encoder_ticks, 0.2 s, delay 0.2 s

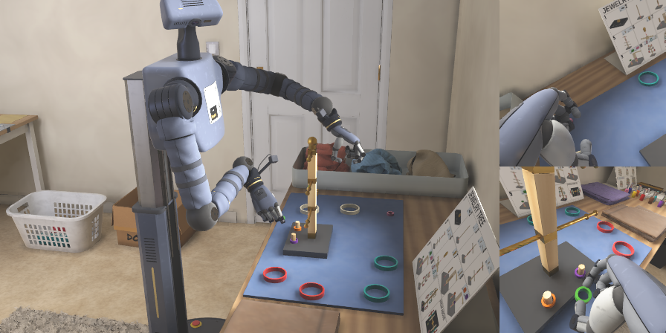R joints 13 7 -80 106 149 115 -38, 333 9 76, 42 21 -88, 43 -90 0, 11, tips 18 28 106, 18 64 108, 6 45 65, -10 42 58, -22 41 52. L joints 57 59 -72 113 50 -51 60, 531 185 221, -3 -29 -96, -100 10 0, 22, tips 16 -21 106, 17 -73 107, 6 -44 74, -10 -40 66, -21 -39 60. Torso joints 819. Base. Camera 655 -1616 892, -24 91 -35, 97 24 -4
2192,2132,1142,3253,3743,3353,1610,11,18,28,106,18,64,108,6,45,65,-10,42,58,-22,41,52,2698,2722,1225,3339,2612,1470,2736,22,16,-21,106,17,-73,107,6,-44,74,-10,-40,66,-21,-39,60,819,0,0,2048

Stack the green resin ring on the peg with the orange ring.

2206,2000,1232,3079,3724,3344,1632,0,18,30,105,18,60,106,6,45,64,-10,42,58,-21,41,53,2697,2721,1226,3340,2610,1468,2737,22,16,-21,106,16,-73,107,6,-44,74,-10,-40,65,-21,-39,60,819,0,0,2048
